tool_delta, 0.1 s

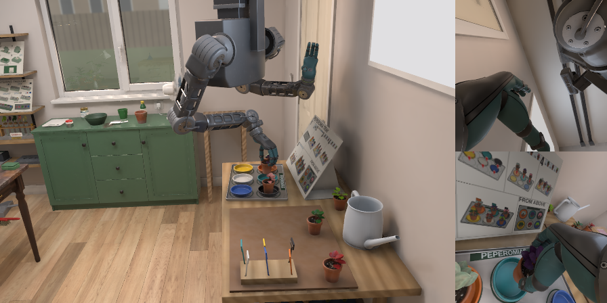R 165 674 1621, 0 100 0, 71 0 -71, 49, tips 14 11 124, 21 74 125, 4 77 126, -13 74 121. L 351 206 1695, -18 -42 -89, -26 89 -37, 96, tips 15 12 123, 21 -106 124, 4 -106 125, -13 -107 122. Base. Camera 1688, -2 36 93, 100 4 0

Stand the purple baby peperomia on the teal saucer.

R501500504500500500486t500514499i499494499m501493498r499499500 L500500500 B500500500
